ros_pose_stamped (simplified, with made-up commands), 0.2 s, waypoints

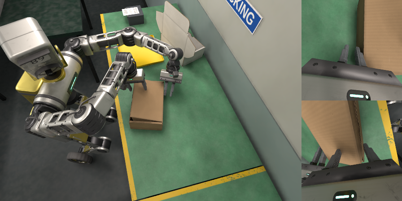R 412 51 113, 22 1 -98, -97 -6 -22, 68. L 569 73 60, -5 -57 -82, -100 9 0, 20. Base. Camera 537 -459 881, -6 50 -86, 99 12 1
right_pose: {position: {x: 0.4116, y: 0.0513, z: 0.1132}, orientation: {x: -0.723, y: 0.682, z: -0.075, w: 0.080}}
right_gripper: {position: 0.0685}
left_pose: {position: {x: 0.5694, y: 0.0726, z: 0.0604}, orientation: {x: 0.641, y: -0.705, z: 0.203, w: 0.223}}
left_gripper: {position: 0.0204}
base: {forward: 0.0000, left: 0.0000, turn_left: 0.000}

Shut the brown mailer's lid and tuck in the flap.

right_pose: {position: {x: 0.4036, y: 0.0512, z: 0.1025}, orientation: {x: -0.727, y: 0.686, z: -0.016, w: 0.016}}
right_gripper: {position: 0.0801}
left_pose: {position: {x: 0.5696, y: 0.0730, z: 0.0606}, orientation: {x: 0.642, y: -0.705, z: 0.204, w: 0.223}}
base: {forward: -0.0002, left: 0.0001, turn_left: 0.000}
